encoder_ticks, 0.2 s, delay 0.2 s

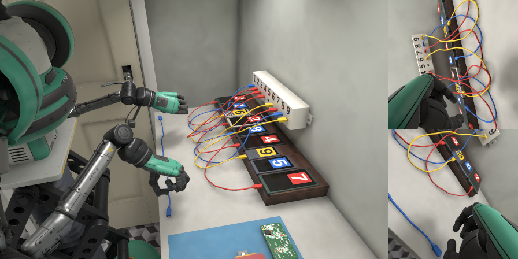R joints -6 30 -42 135 -20 -92 40, 309 -133 903, 1 -26 -97, 100 3 0, 6, tips 18 32 107, 18 63 108, 7 43 74, -10 40 66, -21 39 59. L joints -24 15 -8 133 -15 -46 -41, 418 241 958, 59 59 -55, -71 70 -1, 11, tips 15 -28 124, 15 -65 126, 7 -43 74, -10 -40 66, -21 -39 59. Torso joints 362. Base. Camera 273 -641 1418, 18 83 -52, 97 -25 -6
1974,2390,1573,3588,1818,1004,2503,6,18,32,107,18,63,108,7,43,74,-10,40,66,-21,39,59,1778,2219,1958,3567,1882,1526,1582,11,15,-28,124,15,-65,126,7,-43,74,-10,-40,66,-21,-39,59,362,0,0,2048

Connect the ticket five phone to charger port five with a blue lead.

1943,2382,1556,3581,1745,961,2557,6,18,32,107,18,63,108,7,43,74,-10,40,66,-21,39,59,1736,2195,1972,3554,1665,1471,1794,12,15,-27,124,15,-65,126,7,-44,74,-10,-40,66,-21,-39,59,363,0,0,2048
